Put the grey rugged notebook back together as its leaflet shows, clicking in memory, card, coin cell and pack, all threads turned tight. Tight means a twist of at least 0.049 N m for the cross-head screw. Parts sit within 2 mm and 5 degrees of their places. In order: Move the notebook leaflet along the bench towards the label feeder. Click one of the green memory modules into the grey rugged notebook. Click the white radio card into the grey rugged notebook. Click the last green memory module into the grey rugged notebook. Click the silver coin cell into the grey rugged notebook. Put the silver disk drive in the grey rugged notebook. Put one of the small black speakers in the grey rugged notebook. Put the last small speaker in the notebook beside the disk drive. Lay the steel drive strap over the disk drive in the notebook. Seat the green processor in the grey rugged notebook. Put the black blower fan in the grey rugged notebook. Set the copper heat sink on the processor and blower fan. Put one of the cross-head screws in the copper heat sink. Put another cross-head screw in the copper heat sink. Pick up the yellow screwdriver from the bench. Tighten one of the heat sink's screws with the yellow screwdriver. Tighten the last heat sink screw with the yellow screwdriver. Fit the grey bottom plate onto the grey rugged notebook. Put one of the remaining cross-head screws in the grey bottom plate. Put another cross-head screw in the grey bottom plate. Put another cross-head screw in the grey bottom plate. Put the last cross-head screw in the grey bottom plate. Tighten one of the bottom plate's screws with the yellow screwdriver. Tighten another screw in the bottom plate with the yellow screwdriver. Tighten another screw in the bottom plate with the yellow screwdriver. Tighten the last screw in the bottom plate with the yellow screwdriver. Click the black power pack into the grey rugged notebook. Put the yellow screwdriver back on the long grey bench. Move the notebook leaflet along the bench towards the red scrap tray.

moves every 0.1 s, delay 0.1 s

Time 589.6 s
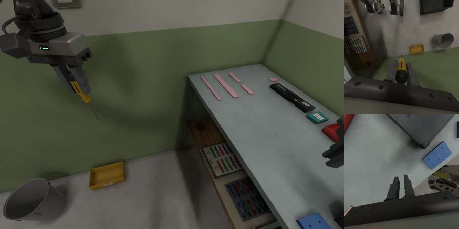C547 R600580289500600500471500404013e631522224 L444551323500600500401500512023e390516278

B511500505
B524500510
B538501515
B549501519
B556501523
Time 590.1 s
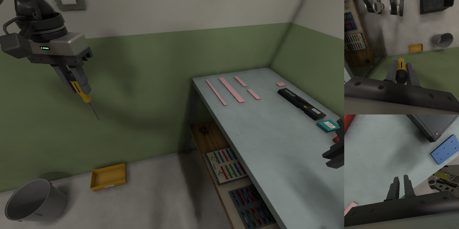C546 R600580289500600501471501404013e631522224 L444551323500600500401500512023e390516279

R500500501 B561501526
L500500500 B563502526
B563502526
B560502525
B555501523
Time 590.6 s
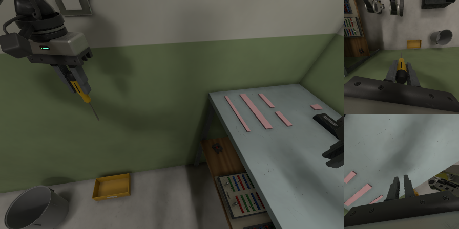C547 R600580289500600500471500404013e631522224 L444551323500600500401500512023e390516278

B546501519
B535500515
B523500510
B511500504
L501499499
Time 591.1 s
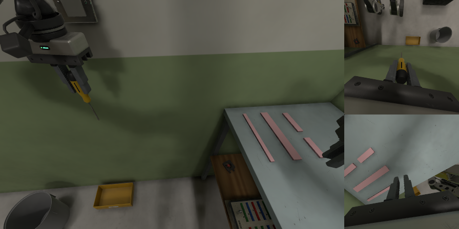C547 R600580289500600500471500404013e631522224 L444551323500600500401500512023e390516278

hold
hold
hold
hold
hold
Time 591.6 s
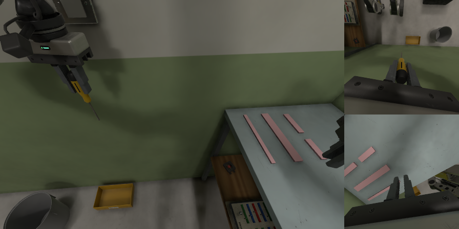C547 R600580289500600500471500404013e631522224 L444551323500600500401500512023e390516279

R509501500500502500515
R521502500500505500500
R538503500500509500500
R553504500500513500500
R564506499500518500500
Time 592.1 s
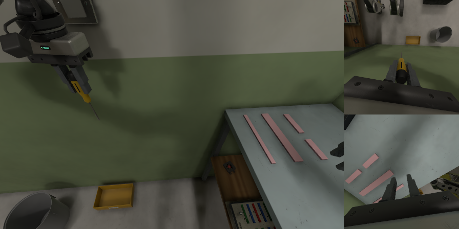C547 R609581289500600500464500407028e630521220 L444551323500600500401500512023e390516279

R568508498500522500500e499501492
R570510497500527500500
R570512497500532499500
R569514495500537499500
R567514494500539499500
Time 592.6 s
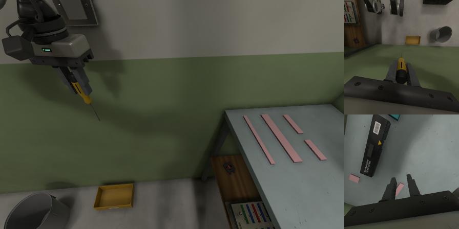C546 R645586288500600500427500432028e630522218 L444552323500600500401500512023e390516279

R561515495500537499500
R552516496500532499500e503509524
R535517498500521499500
R519516500500511499500
R507512500500505499500
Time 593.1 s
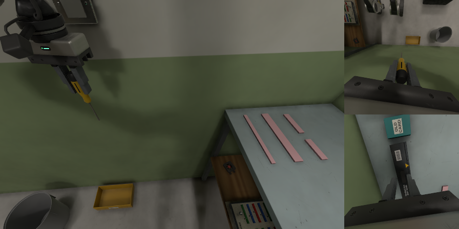C547 R673593285500600500402500482028e631524229 L444551323500600500401500512023e390516279

R502508500
R500504501
hold
hold
hold
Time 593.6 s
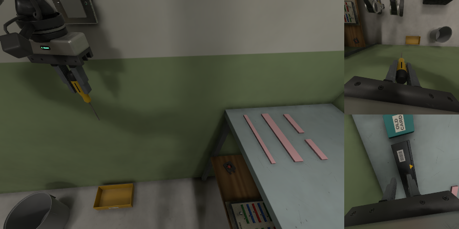C547 R676598285500600500401500489028e632524231 L444551323500600500401500512023e390516279

hold
hold
hold
R500500499
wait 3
R498496501e500494500
R496491502
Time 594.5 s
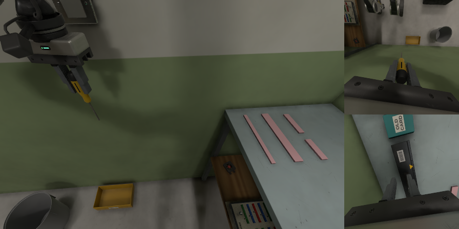C547 R676597285501600500401500489028e632524231 L444551323500600500401500512023e390516279

R493490505500499500500
R491494507
R491501507500499500500
R493508506
R496510503
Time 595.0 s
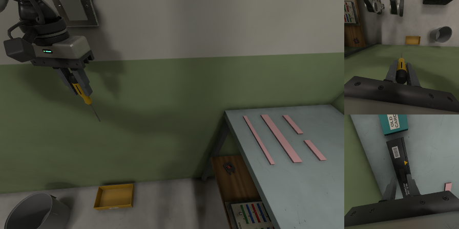C547 R672596288501600500401501487028e632524231 L444553323500600500401500512023e390516279

R499507501
hold
R500501500
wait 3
R500502500
R500505500
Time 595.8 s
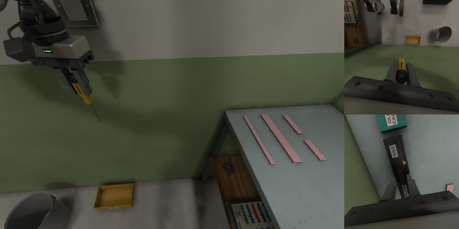C547 R671599289501600500401501487028e632524232 L444553323500600500401500512023e390516279

R500509500
R500511500
R500510500
R500509501
R500506501
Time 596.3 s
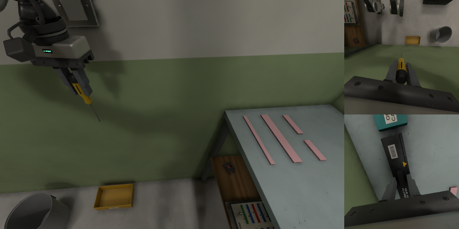C547 R671603289501600500401501487028e632525233 L444553323500600500401500512023e390516279

R500503500
hold
hold
R500500500500499500472
hold
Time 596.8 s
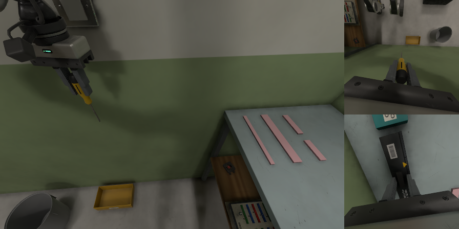C547 R671605289501600500401501487028e632525234 L444553323500600500401500512023e390516279

R500500500500500500500
hold
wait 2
R500495500
R500487500
R500475500
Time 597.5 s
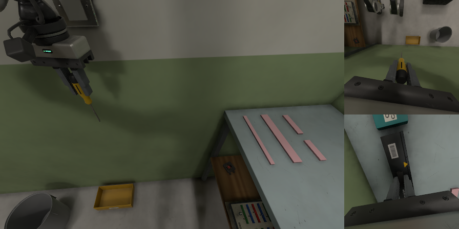C547 R671605289500600500401500487014e631525234 L444553323500600500401500512023e390516279

R497465501500498500500
R488463505500493500500
R476466510500487500500
R461473516500478500500
R448479520500471501500
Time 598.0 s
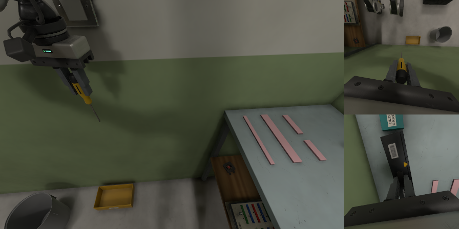C547 R666589291501600500403501477014e631523228 L444552323500600500401500512023e390516279

R441482523500467501500
R439484524500466501500
R442485523500468501500
R448487520500471501500
R461490515500478500500
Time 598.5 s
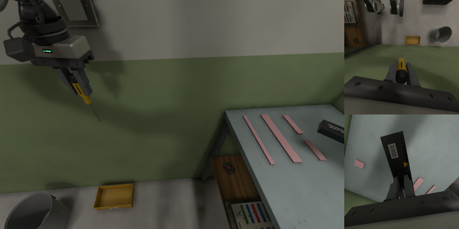C547 R634578304501600500436500423014e631523230 L444553323500600500401500512023e390516279

R475493510500486500500
R488497505500494501500
R496499501500498501500
R500499500
hold
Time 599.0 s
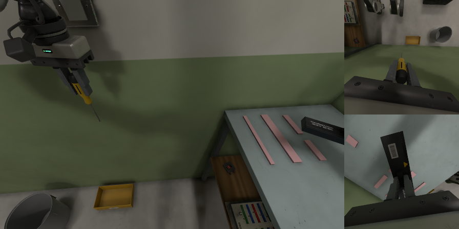C547 R624576307500600500451500413014e631524235 L444553323500600500401500512023e390516279

B499500500
B493500496
B481500489
B468501481
B457501474
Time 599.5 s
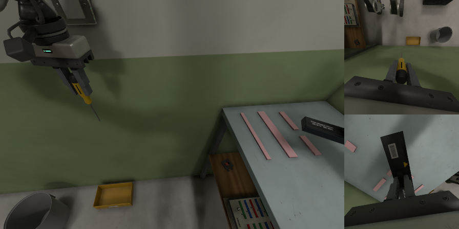C547 R624576307500600500451500413014e632524235 L444553323500600500401500512023e390516278

B448501468
R500499499 B441502464
L501499499 B437502462
R500498498 B437502462
B439502463
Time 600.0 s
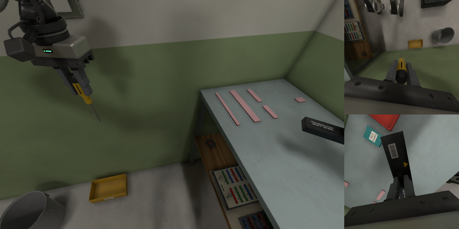C546 R625576307500600500451500413014e631524241 L444552323500600500401500512023e389516281

B444502466
B453502471
R499499501 B463501477
L499501502 B475500485
R499500502 L499501501 B488500492
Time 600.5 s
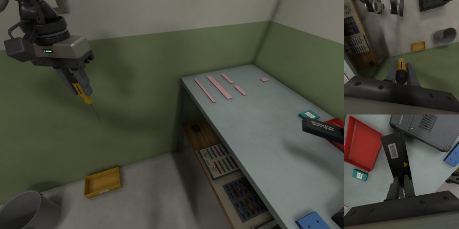C546 R625576307500600500451500413014e631524238 L444552323500600500401500512023e390516280

B498500493
B503500483
L500500501 B504500468
L501499500 B505500454
R501499499 L501499500 B506500442
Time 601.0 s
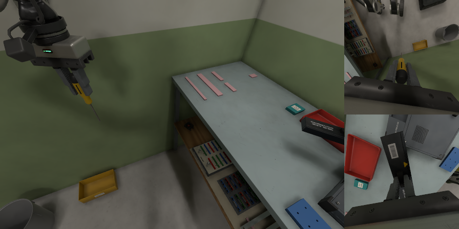C547 R624576307500600500451500413014e631524237 L444553323500600500401500512023e389516276

R501499499 B506499434
L501500500 B507499429
B507499429
L500500500 B507500431
B506500438
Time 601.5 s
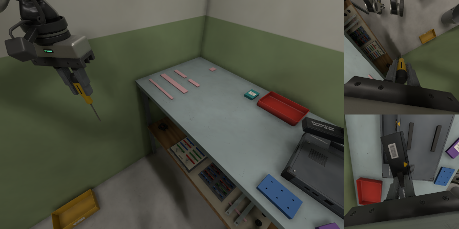C547 R625576307500600500451500413014e631524238 L444552323500600500401500512023e389516276

B505500447
B504500460
B503500474
R498498501 L499500499
L498500499
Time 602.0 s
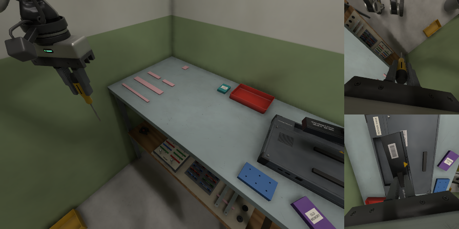C547 R625576307500600500451500413014e631524235 L444553323500600500401500512023e390516278

R499499501
hold
hold
hold
hold
R504502503500501500500
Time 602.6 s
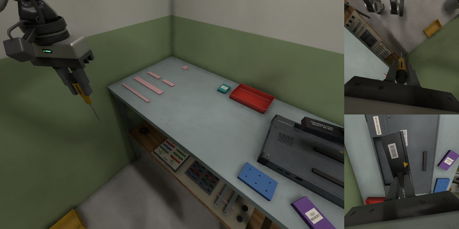C547 R624576307500600500451500413014e631524235 L444553323500600500401500512023e390516279

R509507508500503500500
R517515515500505500500
R523520520500507499500
R524524521500507499500
R521524519501506500500
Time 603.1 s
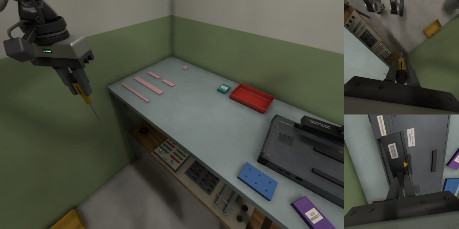C547 R631582313500600500445500417014e631526241 L444553323500600500401500512023e390516279

R514521512501505500500
R507515506
R503509502500501499500
R501505501
R500502500
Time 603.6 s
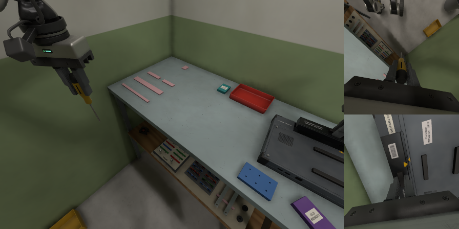C547 R638592319500600500439500421014e630529247 L444553323500600500401500512023e390516279

hold
hold
hold
hold
R500498499501500498500
R500497499503500497500
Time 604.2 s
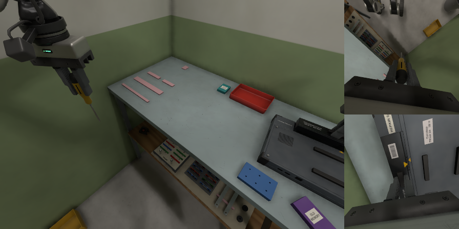C547 R638593319501600501439501421014e630529248 L444553323500600500401500512023e390516279

R501498499504500496500
R501500500504500495500
R500502500503500496500
R500502499
R500502500501500499500
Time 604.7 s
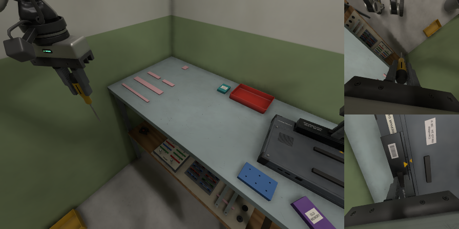C547 R638594319508599507439510421014e631528244 L444553323500600500401500512023e390516279

R500502500
R499502500
R499502500
R498501501
R498500502
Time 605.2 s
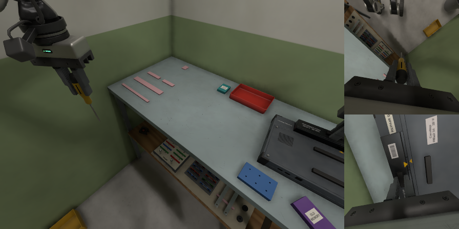C547 R638595319509599507439511421014e631528244 L444553323500600500401500512023e390516279

R498500501501500501500
R498501501502500502500
R498501499
R497500498500500502500
R497500498498500503500
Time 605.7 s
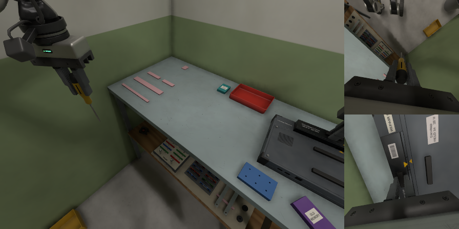C547 R638596319508599509439512422014e631528243 L444552323500600500401500512023e390516279

R498501499496501504500
R499501500494501505500
R499502501494501505500
R499503501
R499504500499501502500
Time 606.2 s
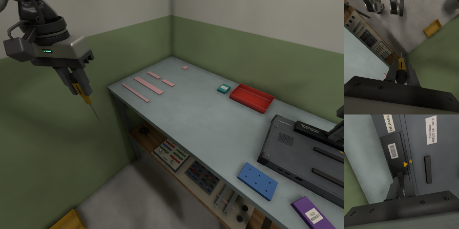C547 R638597319502600501439502421014e630529247 L444553323500600500401500512023e390516279

R499504500
R499505500
R499507500
R499509500
R499509500
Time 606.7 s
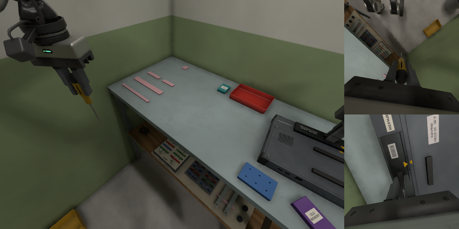C547 R638599319501600501439501421014e630530248 L444553323500600500401500512023e390516279

R499510500
R499512500
R499514500
R499511500
R499512500
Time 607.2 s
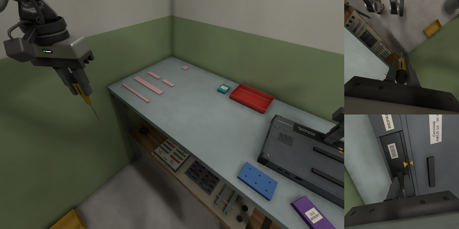C546 R639601319501600501439501421014e630531249 L444553323500600500401500512023e390516279

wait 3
R499510500
R499508500
R499505500
R499502500
R499500500
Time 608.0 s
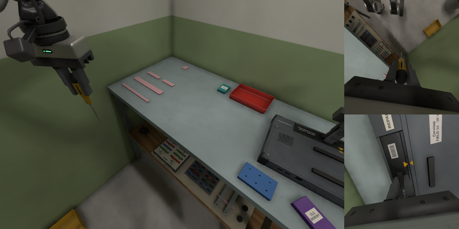C546 R638601319501600501439501421014e630530249 L444553323500600500401500512023e390516279

R499498500
hold
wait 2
R499499500500500500512
hold
hold
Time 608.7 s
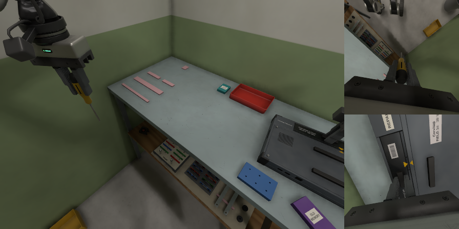C547 R638601319500600501439501421026e630530249 L444552323500600500401500512023e390516279

hold
R500498500 L502501500500497501500
R499492500499501500500 L504501499500492502500
R492484499499505499500 L508502497500483504500
R481478498497510497500 L514503496500472506500e512488510
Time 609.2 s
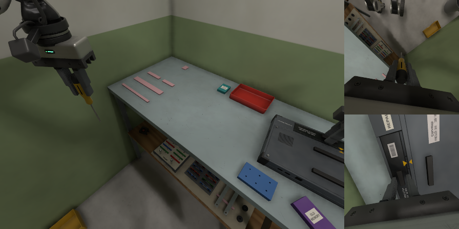C547 R638599319501600500438500421026e630530249 L445553323499600500400499506023e391516279

R466475498494518496514 L518505495499463507500e517482513
R451477497491527495500 L521505494497459508500e521480515
R440479495489533495500 L522505493495457508500e524482516
R434480494487535496500 L523505492495456507500e524489516
R431480494486536498500 L524505491494456506500e521495514
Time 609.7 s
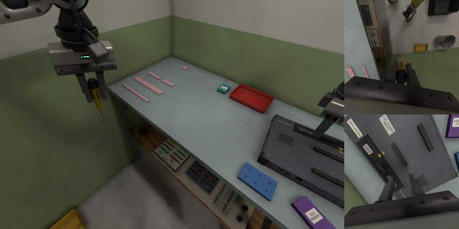C547 R621588318505599489416499445040e628530254 L453555320488599493414486451023e400508287

R430480495486536500500e484502537 L524505491493456505500
R429480495486536502500 L525505492492456504500
R428480495486536504500 L526505492491456502500
R427480496486536506500 L527505492491456500500
R426479497487536507500 L528505493491456499500
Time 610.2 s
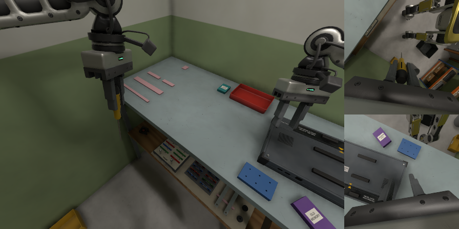C547 R580576315488592464401494516040e620532271 L468558315495595468486468406023e410507293

R426479498488536509500 L528505493491456498500
R426479499489537511500 L528505494491456497500
R426479501491536512500e495501506 L529504496492456495500
R428479502493535512500e496500505 L529504497493456493500
R437483502494531512500e496502504 L528504498494455492500
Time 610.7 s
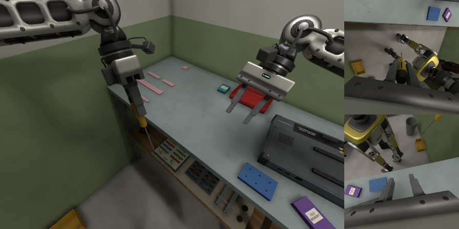C547 R545566314454581464429490570040e615534279 L482560312526589462549454426023e407511292

R449490501496524510500e496504504 L528504499495455492500
R465496501498515507500e496503504 L527504500497458492500
R481501501499507504500 L524504501499461492500
R492503501500503502500 L521502502501464492500
R497502500 L517502501501471493500
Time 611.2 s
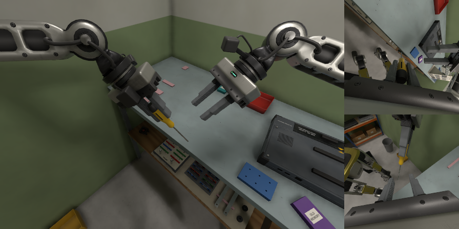C547 R518561314431570483466489593040e613535281 L498563312561579494579439492023e399510286

L513501500501477495500
L510501501501480496500
L509501500501482496500e510489503
L508502500500484497500e507501506
L506501501500487497500e505506506
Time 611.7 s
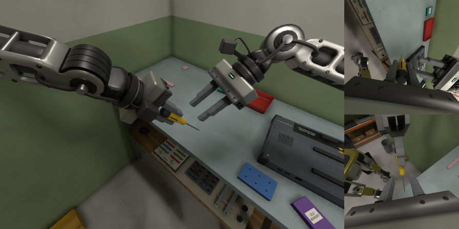C547 R517561314430570484467488594040e613535281 L505564312565573523569431523023e403500286

L504500501501493498500
hold
hold
R498502500
R496504499
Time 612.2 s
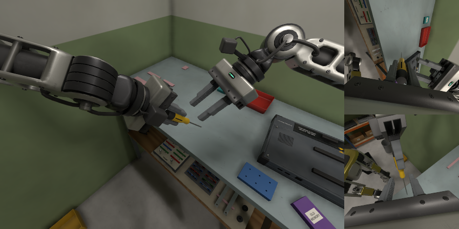C547 R517561314430570484467488594040e613535281 L507564312563571531564429530023e404502287

R493507498
R491509498
R490511498
R489511498
R490510498
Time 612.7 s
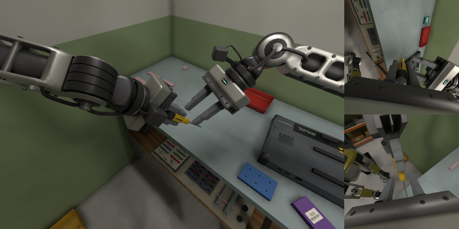C547 R514564314430570484467488594040e611537283 L507564312563571531564429531023e404502287

R492508498
R494506498
R496504499
hold
hold
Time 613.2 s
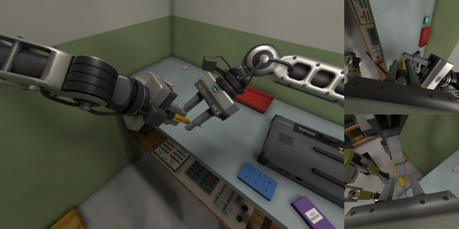C547 R509569313430570484467488594040e609539285 L507564312563571531564429531023e404502287

R501500500500500500460
hold
R500500500
hold
hold
hold
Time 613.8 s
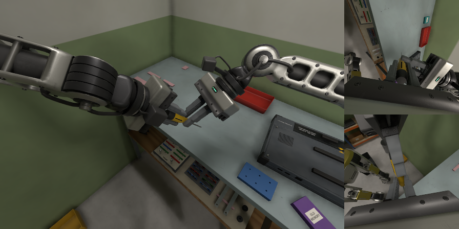C547 R509569313430570484467488594015e609539285 L507564312563571531564429531023e404502287

L500500501500500500517
hold
hold
hold
L498498499
L496495497
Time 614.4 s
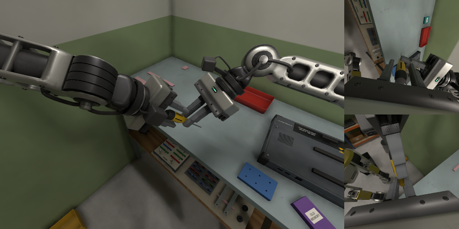C547 R509569313430570484467488594015e609539285 L507564312563571531564429531040e404502287

L491490495
L486484493
L481483491499500501500
L478486488498500503500
L476496485497500507500e487488480
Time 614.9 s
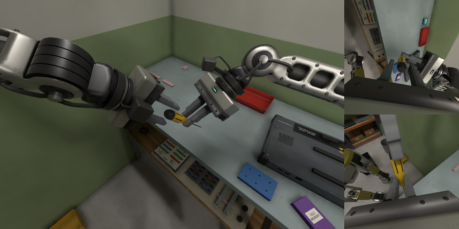C547 R509569313430570484467488594015e609539285 L501558309563571531564430531040e398498281

L474510482494500513500
L471523480491501518500
L469532478489501521500
L468536476489501523500
L467537476489501524500
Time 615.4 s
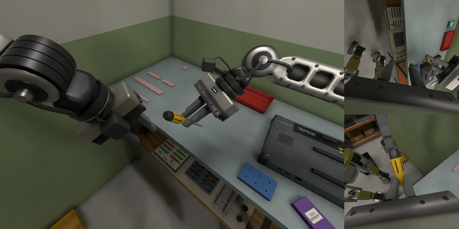C547 R509569313430570484467488594015e609539285 L484567298539590519581457539040e395494275

L468535477489501523500e519494514
L470532479490500521500e521495515
L476525483492500517500e518498514
L483517488494501512500e513500511
L490509493497500507500
